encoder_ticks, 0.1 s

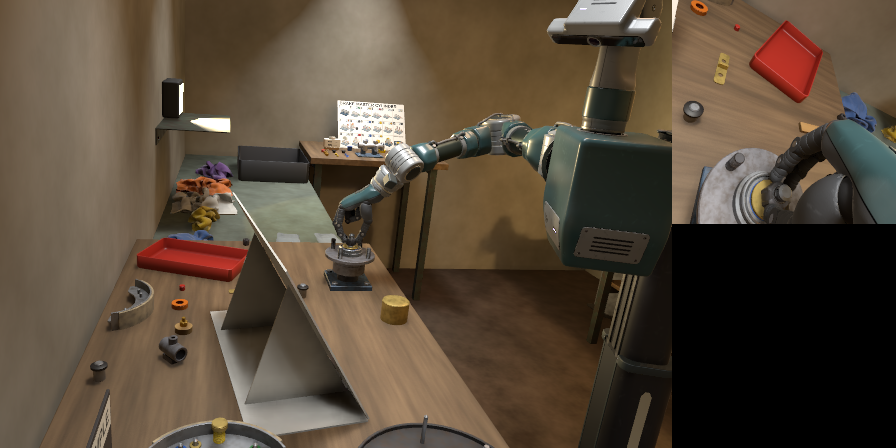R joints 90 77 -103 121 51 -55 60, 497 -275 120, 0 1 -100, 100 -3 0, 18, tips 15 31 124, 24 64 125, 6 64 125, -10 42 56, -22 41 51. Torso joints 738. Base. Camera 342 1031 555, 14 -95 -29, -98 -17 8
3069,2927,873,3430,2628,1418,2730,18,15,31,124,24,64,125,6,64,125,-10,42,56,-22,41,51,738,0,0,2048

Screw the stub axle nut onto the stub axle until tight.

3057,2846,883,3450,2552,1183,3075,3,18,50,117,22,53,122,6,53,121,-10,43,56,-22,41,51,738,0,0,2048
